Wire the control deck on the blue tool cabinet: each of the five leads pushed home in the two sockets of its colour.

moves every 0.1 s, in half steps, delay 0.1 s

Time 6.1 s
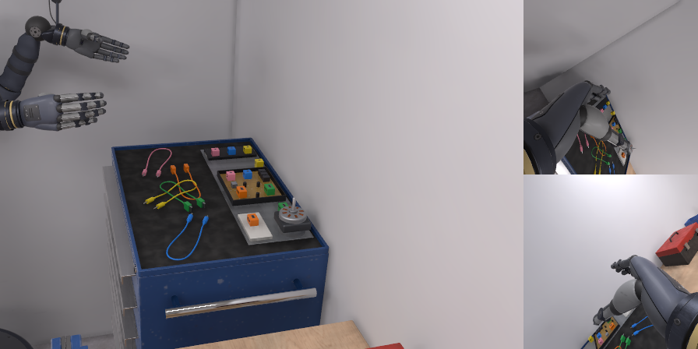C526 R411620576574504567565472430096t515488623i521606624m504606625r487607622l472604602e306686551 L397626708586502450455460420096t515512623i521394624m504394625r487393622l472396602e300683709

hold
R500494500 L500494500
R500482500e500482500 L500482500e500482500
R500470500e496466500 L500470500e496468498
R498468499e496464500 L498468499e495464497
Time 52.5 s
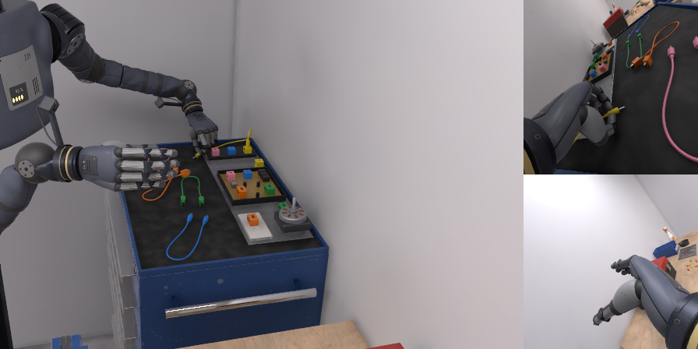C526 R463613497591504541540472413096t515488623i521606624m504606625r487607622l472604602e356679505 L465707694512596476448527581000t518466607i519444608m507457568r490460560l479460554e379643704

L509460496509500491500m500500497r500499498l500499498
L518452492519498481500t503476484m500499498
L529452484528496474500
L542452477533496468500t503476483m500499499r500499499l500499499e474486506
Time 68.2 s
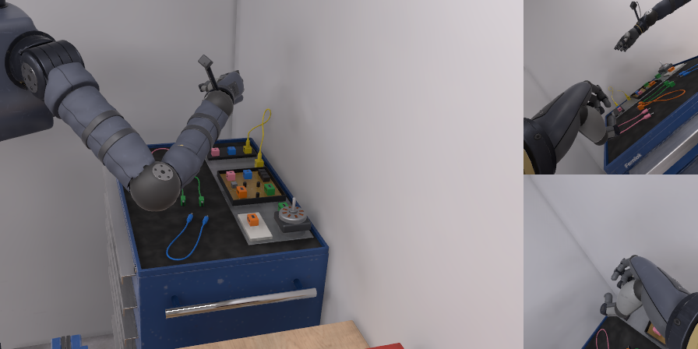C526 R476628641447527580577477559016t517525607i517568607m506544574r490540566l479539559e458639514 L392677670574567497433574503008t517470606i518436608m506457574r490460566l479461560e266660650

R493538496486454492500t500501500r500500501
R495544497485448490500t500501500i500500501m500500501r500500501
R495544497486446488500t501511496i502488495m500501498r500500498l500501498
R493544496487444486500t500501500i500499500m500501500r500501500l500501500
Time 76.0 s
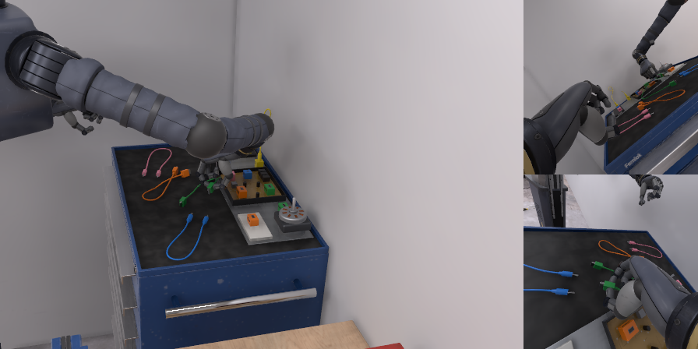C526 R479695619490599486415499552001t517535607i519557609m506545563r490542556l478542551e477627547 L392677670574567497433574503008t517470606i518436608m506457574r490460566l479461560e266660650

R532482492520552484500e487468418
R532484492519552481500
R532486492518552480500
R532488492514552478500
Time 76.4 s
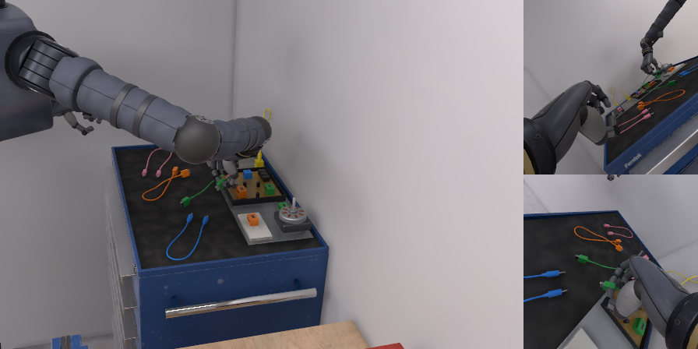C526 R486691618501600504441498581001t517535607i519557609m506545563r490542556l478542551e475621529 L392677670574567497433574503008t517470606i518436608m506457574r490460566l479461560e266660650

R534488491513550475500
R531490494511546476500
R526492494507542479500
R525492495506540481500
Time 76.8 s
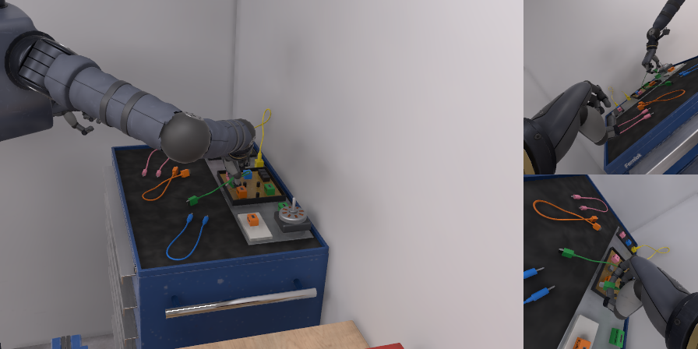C526 R494689616521597509474496597001t517535607i519557609m506545563r490542556l478542551e471615518 L392677670574567497433574503008t517470606i518436608m506457574r490460566l479461560e266660650

R523494495503540481500
R525494495502538480500
R528494495501542478500
R531494494498548474500e497536510
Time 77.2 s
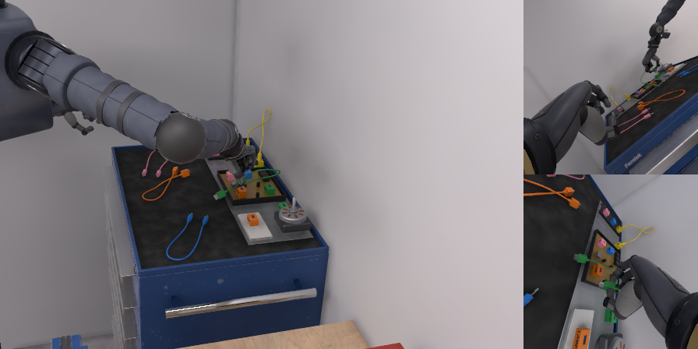C526 R500687615537593503503495600001t517535607i519557609m506545563r490542556l478542551e469615516 L392677670574567497433574503008t517470606i518436608m506457574r490460566l479461560e265660650

R535492494496552473500e500544521
R538492493494552474500e504548534
R538494493491552475500
R536498492487554475500
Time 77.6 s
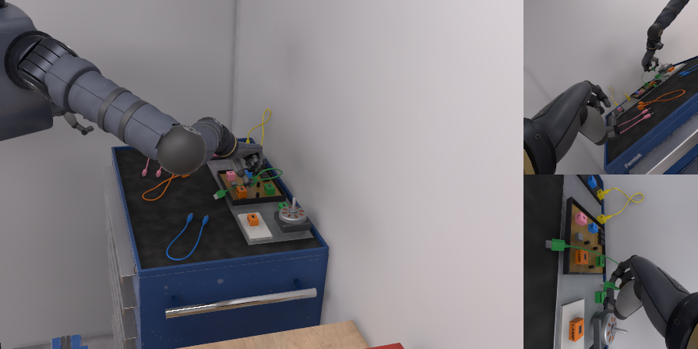C526 R508685613551584485538493592001t517535607i519557609m506545563r490542556l478542551e470623520 L392677670574567497433574504008t517470606i518436608m506457574r490460566l479461560e266660650

R535500494484554475500
R535500494483552477500
R535502494481552481500
R533506493478552481500
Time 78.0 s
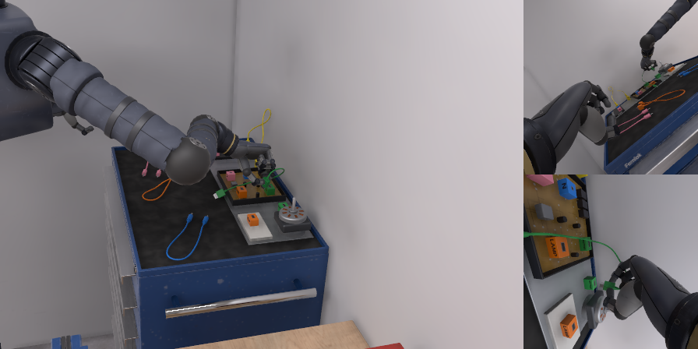C526 R516684610554572456570491571001t517535607i519557609m506545563r490542556l478542551e471635534 L392677670574567497433574503008t517470606i518436608m506457574r490460566l479461560e266660650

R532506495477548483500
R530508496479544489500t504523485i505477483r500501500
R527510496481538492500e498510576
R528516495485528494500
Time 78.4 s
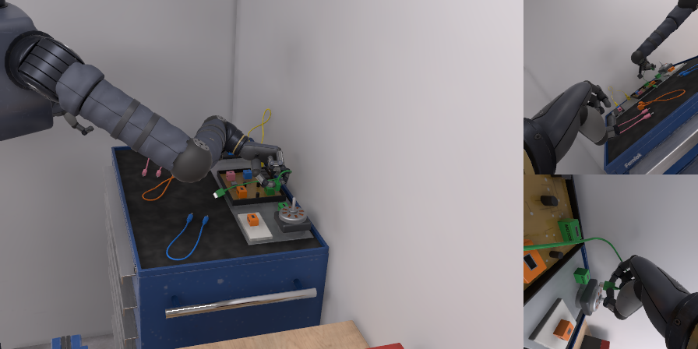C526 R523685607540558429590490542001t517535607i519557609m506545563r490542556l478542551e470643553 L392677670574567497433574503008t517470606i518436608m506457574r490460566l479461560e265660650

R523522495491516495500
R514526496
R508522498500500500500
R504514497
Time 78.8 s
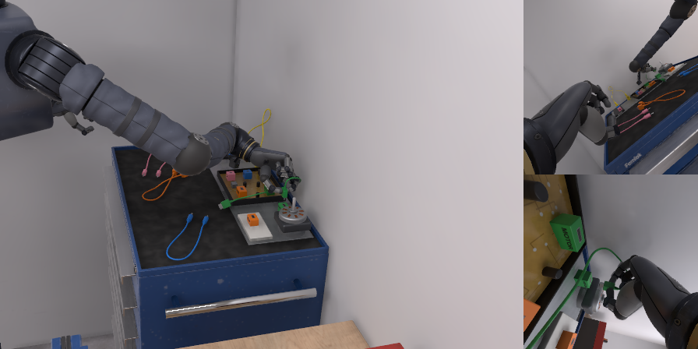C526 R527689606531551420595490530001t517535607i519557609m506545563r490543556l478542551e469644563 L392677670574567497433574503008t517470606i518436608m506457574r490460566l479461560e266660650

R501506498
R500502500
R500502500
hold
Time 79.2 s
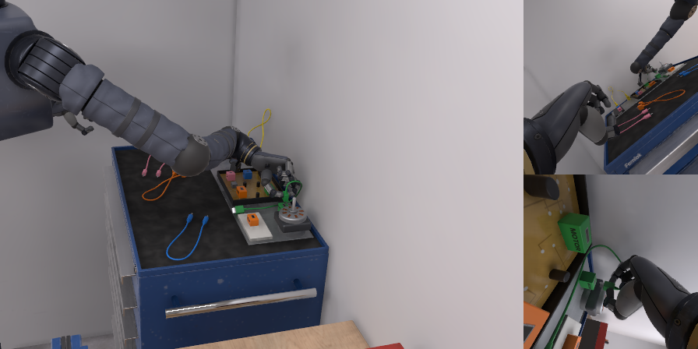C526 R528691606531551420595490530001t517535607i519557609m506545563r490543556l478542551e468645563 L392677670574567497433574503008t517470606i518436608m506457574r490460566l479461560e266660650

hold
hold
hold
hold
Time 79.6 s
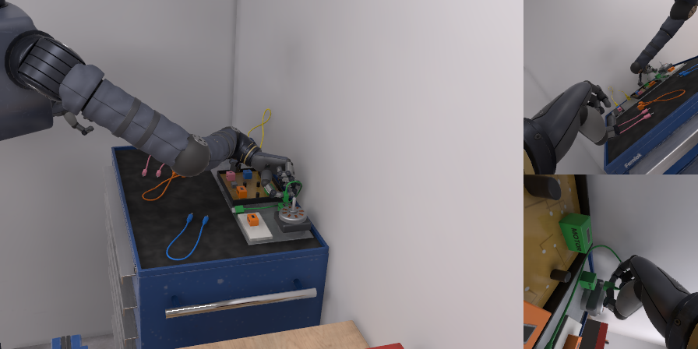C526 R528692606531551420595490530001t517535607i519557609m506545563r490543556l478542551e468645563 L392677670574567497433574503008t517470606i518436608m506457574r490460566l479461560e266660650

hold
hold
hold
hold
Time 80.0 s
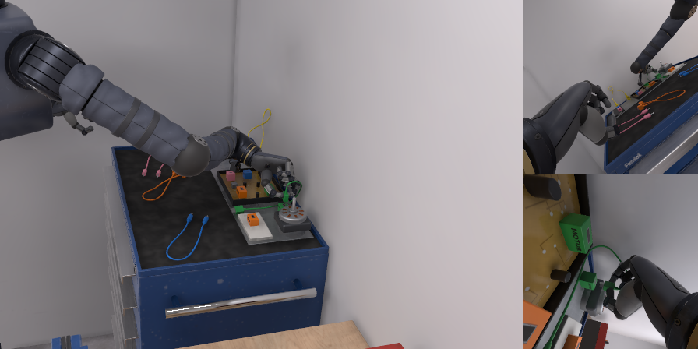C526 R528692606531551420595490530001t517535607i519557609m506545563r490543556l478542551e468645563 L392677670574567497433574503008t517470606i518436608m506457574r490460566l479461560e266660650

hold
hold
hold
hold
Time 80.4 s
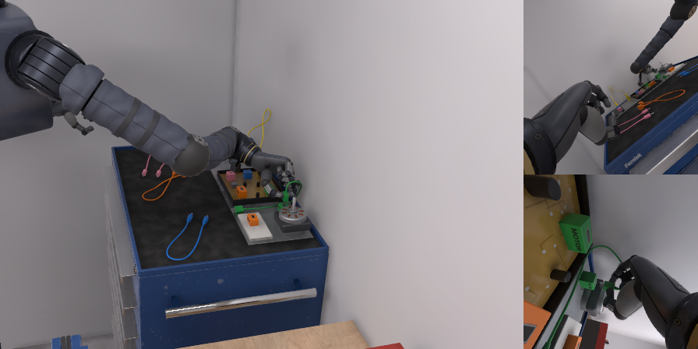C526 R528692606531551420595490530001t517535607i519557609m506545563r490543556l478542551e468645563 L392677670574567497433574503008t517470606i518436608m506457574r490460566l479461560e266660650

hold
hold
hold
hold
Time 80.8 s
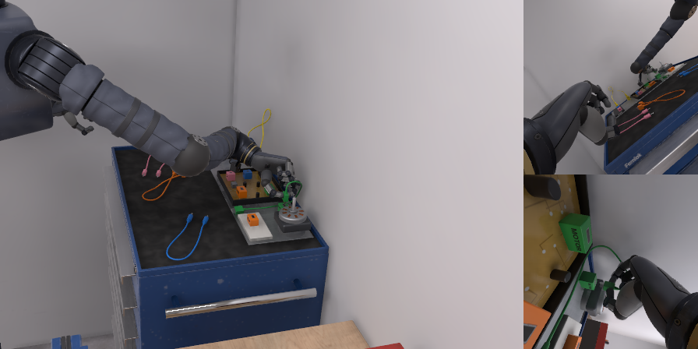C526 R528692606531551420595490530001t517535607i519557609m506545563r490543556l478542551e468645563 L392677670574567497433574503008t517470606i518436608m506457574r490460566l479461560e266660650

hold
hold
hold
hold
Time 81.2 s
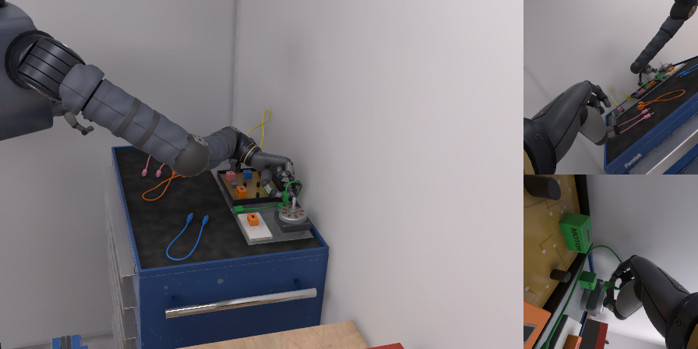C526 R528692606531551420595490530001t517535607i519557609m506545563r490543556l478542551e468645563 L392677670574567497433574503008t517470606i518436608m506457574r490460566l479461560e266660650

hold
hold
hold
hold
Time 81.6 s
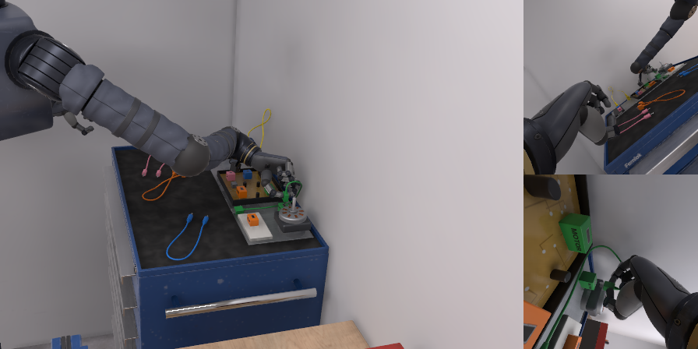C526 R528692606531551420595490530001t517535607i519557609m506545563r490543556l478542551e468645563 L392677670574567497433574503008t517470606i518436608m506457574r490460566l479461560e266660650

hold
hold
R501504503504498497500
R501506503506496494500
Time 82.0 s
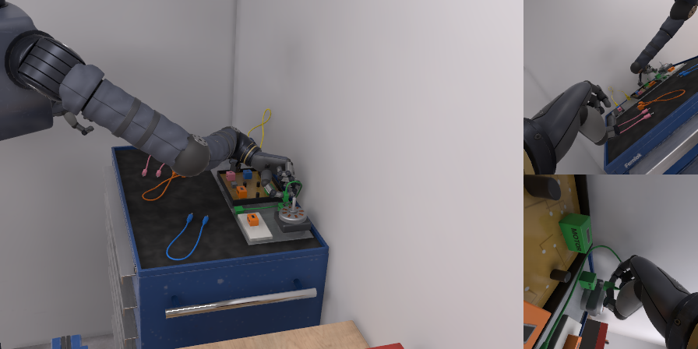C526 R528692606531551420595490530001t517535607i519557609m506545563r490543556l478542551e468645563 L392677670574567497433574503008t517470606i518436608m506457574r490460566l479461560e266660650

R500506500
R500504500501500498500
hold
hold
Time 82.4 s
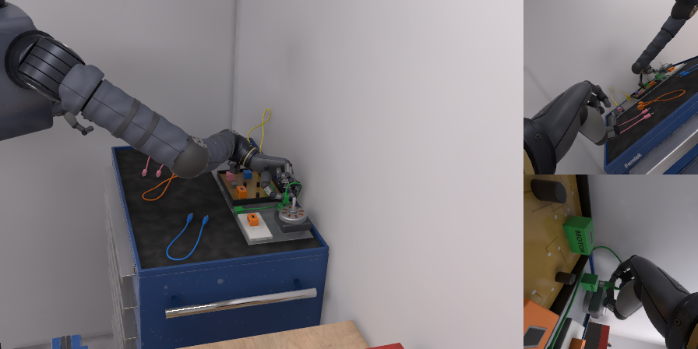C526 R528693606534552422594487531001t517535607i519557609m506545563r490543556l478542551e468646562 L392677670574567497433574503008t517470606i518436608m506457574r490460566l479461560e266660650

R500500500
hold
hold
hold
